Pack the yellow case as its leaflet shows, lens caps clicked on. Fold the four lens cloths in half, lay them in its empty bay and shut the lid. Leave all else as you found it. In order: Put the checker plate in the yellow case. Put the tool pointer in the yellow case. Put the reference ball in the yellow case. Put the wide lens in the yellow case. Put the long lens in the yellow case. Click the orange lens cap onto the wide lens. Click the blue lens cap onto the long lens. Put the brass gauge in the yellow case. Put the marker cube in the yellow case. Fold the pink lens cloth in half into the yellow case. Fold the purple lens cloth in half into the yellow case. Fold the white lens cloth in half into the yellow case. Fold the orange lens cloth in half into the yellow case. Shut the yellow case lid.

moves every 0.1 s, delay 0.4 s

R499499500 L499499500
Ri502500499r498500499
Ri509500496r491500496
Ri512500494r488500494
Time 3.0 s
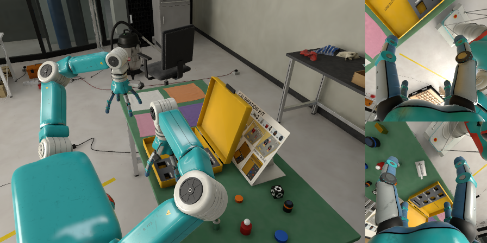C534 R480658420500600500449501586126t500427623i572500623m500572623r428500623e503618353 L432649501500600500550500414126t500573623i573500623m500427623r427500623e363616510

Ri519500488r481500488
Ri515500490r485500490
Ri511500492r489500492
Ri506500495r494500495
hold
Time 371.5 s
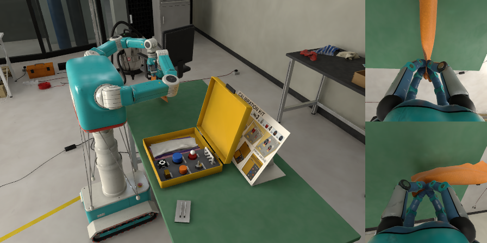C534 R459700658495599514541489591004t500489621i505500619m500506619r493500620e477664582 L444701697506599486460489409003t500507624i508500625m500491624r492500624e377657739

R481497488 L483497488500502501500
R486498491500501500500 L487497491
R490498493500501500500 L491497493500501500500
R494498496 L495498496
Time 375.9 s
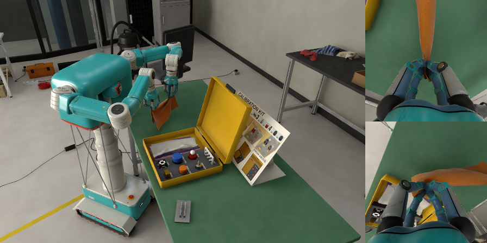C534 R453698580508599511597490521003t500490621i505500619m500506619r493500620e421665509 L475698616492599489403490478003t500507624i508500625m500490625r492500624e482655693

R499498502 L498498502
hold
hold
hold
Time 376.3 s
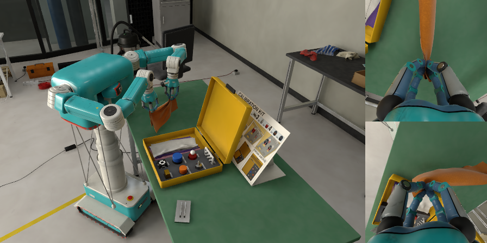C534 R451698574508599511599490513003t500490621i505500619m500506619r493500620e416665506 L477698608491599489401490487003t500507624i508500625m500490625r492500624e489655686

hold
B500500500
hold
hold
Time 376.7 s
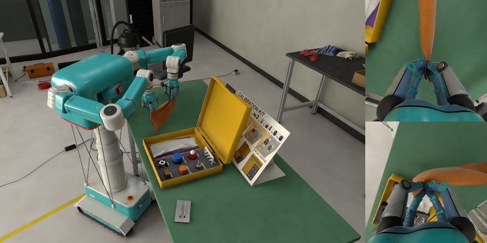C534 R451698574508599511599490513003t500490621i505500619m500506619r493500620e416665506 L477698608491599489401490487003t500507624i508500625m500490625r492500624e489655686

hold
hold
L500499500
hold
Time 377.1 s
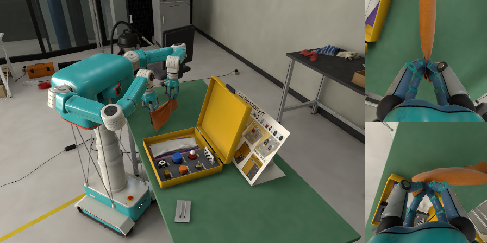C534 R452698574508599510599490513003t500490621i505500619m500506619r493500620e416665506 L477698608491599489401490486003t500507624i508500625m500490625r492500624e489655686

hold
hold
hold
hold
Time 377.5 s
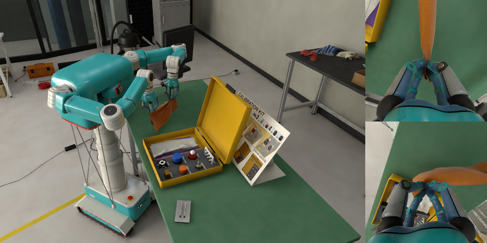C534 R452698574508599511599490513003t500490621i505500619m500506619r493500620e416665506 L477698608492599489401490486003t500507624i508500625m500490625r492500624e489655686

hold
hold
hold
hold
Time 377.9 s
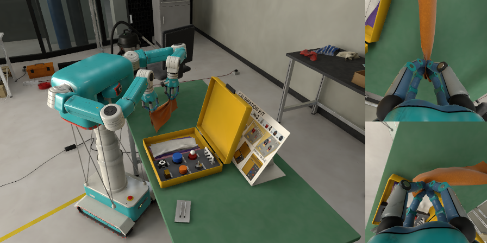C534 R451698574509599511599490513003t500490621i505500619m500506619r493500620e416665506 L477698608492599489401490486003t500507624i508500625m500490625r492500624e489655686

hold
hold
R499499499500502500500 L500499498500502500500
R499500499500503500500 L502500495500504500500
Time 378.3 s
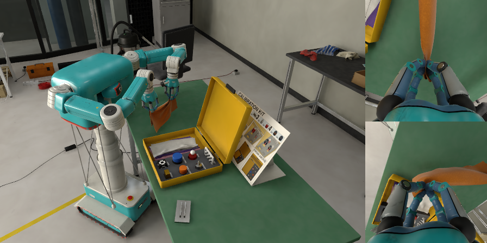C534 R451698574509599511599490513003t500490621i505500619m500506619r493500620e416665506 L477698608492599489401490487003t500507624i508500625m500490625r492500624e489655686

R498501498500505500500 L504500492500505500500
R498501497500507500500e498494495 L506501490500507500500
R497501495499510500500e498488494 L508502486500509499500
R497502494499511500500e497493493 L509502483500511499500
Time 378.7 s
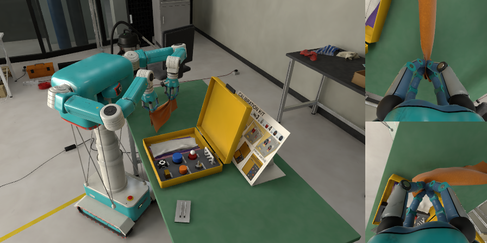C534 R451698574509599510599490512003t500490621i505500619m500506619r493500620e416665506 L477698608491599489401490488003t500507624i508500625m500490625r492500624e489655685

R497503495500511500500e498500496 L509502483500511500500
R498503495500511501500e498501496 L509502483500511500500
R498502496500512501500 L509502483500512499500
R498501496500512500500 L508502482500512499500
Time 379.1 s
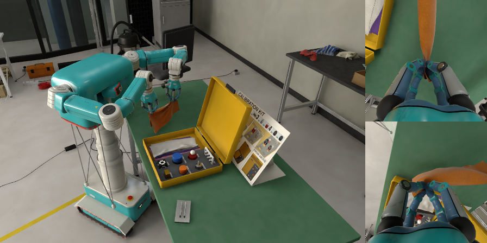C534 R451699573509599509600490502003t500490621i505500619m500506619r493500620e415663504 L479699603491599490401490498003t500507624i508500625m500490625r493500624e491656680

R498502496499511500500 L507502482500511499500
R498502496499511500500 L507502482500511499500
R499502496500511500500 L508502482500511500500
R500503495500511500500 L507503482500511500500
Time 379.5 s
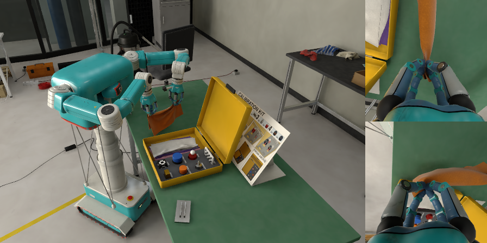C534 R450700571510599507598491485003t500490621i505500619m500506619r493500620e414663503 L483700595489599492402491515003t500507624i508500625m500490625r493500624e492658672

R501504493500510500500 L507504481500510499500m500529480
R502505491499508500500 L507505481500508499500
R504507486499505500500 L507506481499505499500
R506509482 L507508480
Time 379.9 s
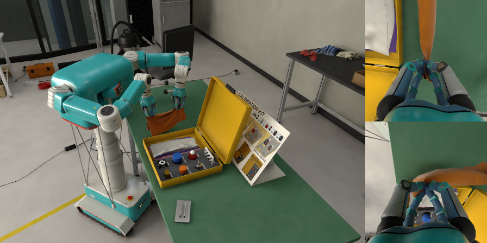C534 R450702569511599505595491469003t500490621i505500619m500506619r493500620e414664502 L487702587489599494405491531003t500507624i508500624m500490625r493500624e493660662

R507509480499500499500 L507509479499500499500
R507509480 L507510479498500499500
R507510480499500500500 L508510480
R507510480498500500500 L508510480
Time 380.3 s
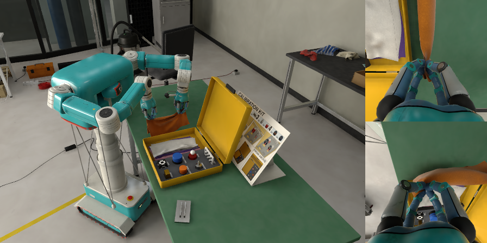C534 R451704565511599503590491458003t500490621i505500620m500506619r493500620e412665499 L490704580489599496409491541003t500507624i508500624m500490625r493500624e493661654

R507510480498500499500 L507509480498500499500
R506509481 L506508482
R506508482498500499500 L506508484498500499500
R506508483 L506508483498500499500
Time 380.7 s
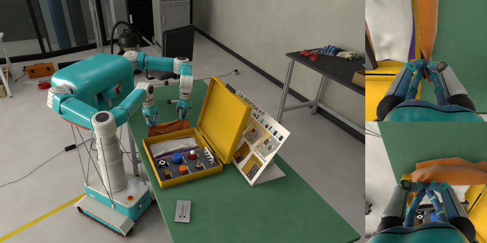C534 R454709556512599502590490458003t500490621i505500620m500506619r493500620e409668494 L493709571489599494410493542003t500507624i508500624m500490625r493500624e492664645

R506508484498500499500 L506508483498500499500
R505508483498500499500 L506508483498500499500
R505508483498500499500 L506508484498500499500
R505508484498500499500 L505508484498500499500
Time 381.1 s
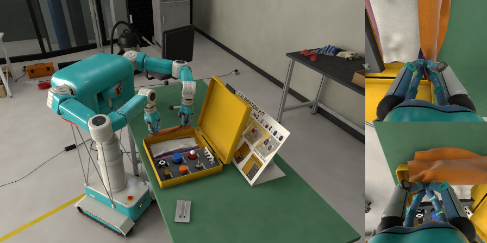C534 R457714547513599499590488458003t500490621i505500620m500506619r493500620e406669491 L496714562490599492410494542003t500507624i508500624m500490625r493500624e490666638

R505507485 L505507485498500499500
R505506486498500499500 L505506487498500499500
R504506488 L504505488498500499500
R504506489498500499500 L504506488498500499500
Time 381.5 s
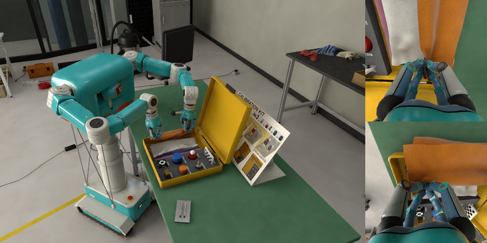C534 R460718539514599497590486458003t500490621i505500620m500506619r493500620e403671488 L499718554491599489410496542003t500507624i508500624m500490625r493500624e487667631

R504506488498500499500 L504506488498500499500
R503506488498500499500m500484490 L504505489498500499500
R503505490 L503504490498500499500
R502503492498500500500 L502504492
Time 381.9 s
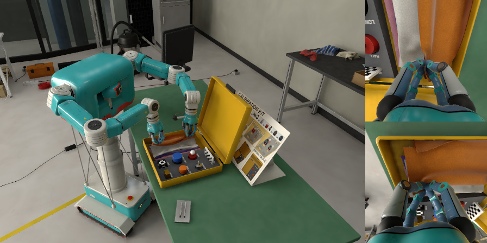C534 R462721533515599494590484459003t500490621i505500620m500506619r493500620e401672487 L501722548492599487410498543003t500507624i508500624m500490625r493500624e484669625

R502502495 L502502494499500499500
R501501497 L501501496499500499500
R500500498
L500499500
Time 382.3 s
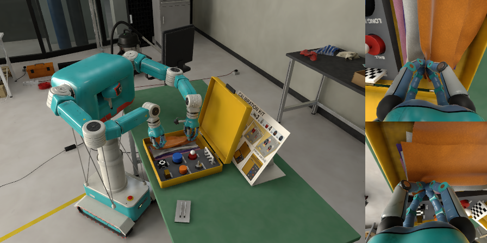C534 R464725528516598492589482459002t500490621i505500620m500506620r493500620e400673485 L503725543493598484409500542003t500507624i508500624m500490625r493500624e481670619

hold
hold
Rm500484489
hold
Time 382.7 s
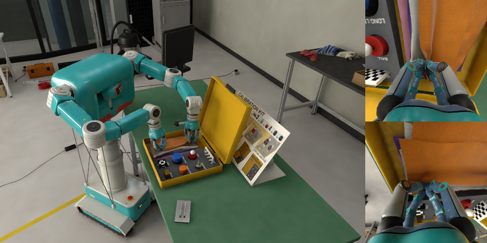C534 R465726526515598491590482459002t500490621i505500620m500506620r493500620e400673485 L504726541493598483409501542003t500507624i508500624m500490625r493500624e480670617

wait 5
R500499499
R501499497501500499500 L500499499
R501499495502500499500 L500499497
R501499495502500500500 L500498496
R501499495502500500500 L500498497
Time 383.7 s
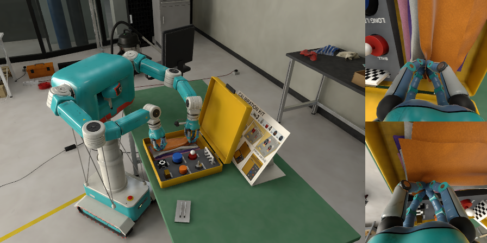C534 R465726526515598491590482459002t500490621i505500620m500506620r493500620e400673485 L504726541493598483409501542003t500507624i508500624m500490625r493500624e479670617

R501500495502500500500 L500499499
R500501497503500500500 L500499499
R499502500504500499500 L500499499
R498502501504500499500
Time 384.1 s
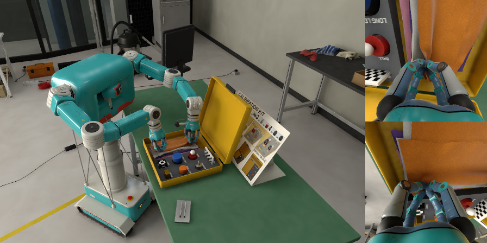C534 R466726524516598493590482459002t500490621i505500620m500506620r493500620e399674484 L504726539493598483409501542003t500507624i508500624m500490625r493500624e478670615

R498503502504500499500 L499499500
R498503503505500499500
R498503503505500499500
R498501503
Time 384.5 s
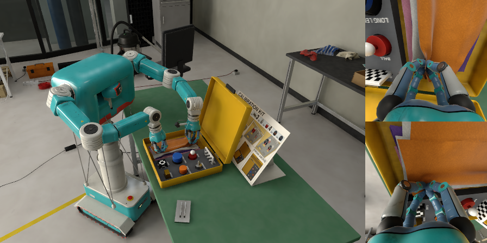C534 R466727523517599497589484458002t500490621i505500620m500506620r493500620e397675483 L505726539493598483409501542003t500507624i508500624m500490625r493500624e477669614

hold
R499499500500500500500
hold
hold
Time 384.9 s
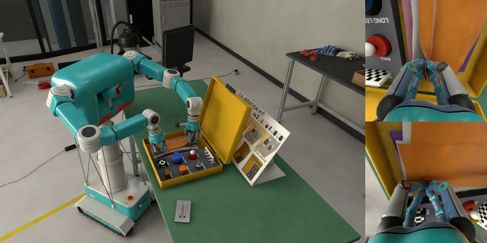C534 R466728524518598503589485457002t500490621i505500620m500506620r493500620e395677482 L505726539493598483409501542003t500507624i508500624m500490625r493500624e477669614

hold
R500500501
R499500502
R499500503
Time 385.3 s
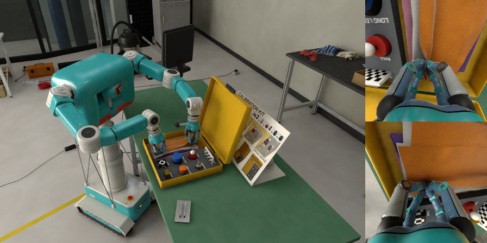C534 R465729524518598505589486457002t500490621i505500620m500506620r493500620e395677482 L505726539493598483409501542003t500507624i508500624m500490625r493500624e477670614

R499501502
R499501502
hold
R499500501
